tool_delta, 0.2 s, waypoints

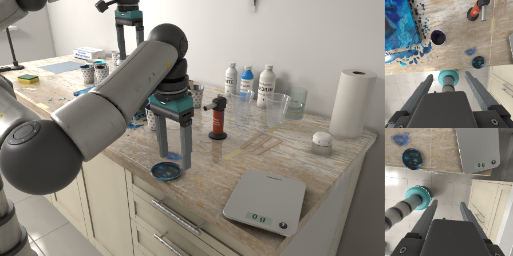R -34 324 537, 3 100 4, 73 0 -69, 56. L -184 211 930, 0 100 0, 73 0 -68, 80. Camera 510, 0 43 90, 100 -1 0

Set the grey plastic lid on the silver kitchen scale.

R503500514500516501468 L493464499500500500500
